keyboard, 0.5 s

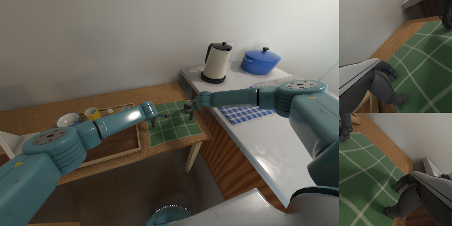R 121 534 485, 0 100 -2, -26 2 97, 55, tips 15 12 125, 21 81 126, 4 82 125. L -103 533 425, 0 100 -2, 26 -2 -96, 55, tips 15 -12 125, 21 -82 125, 4 -82 125. Base. Head -18 47. Camera 550, 0 73 68, 100 0 0

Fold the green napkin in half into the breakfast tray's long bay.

R> f3 index 0 1 0 L> f3 x6 index 0 12 1 middle 0 11 1
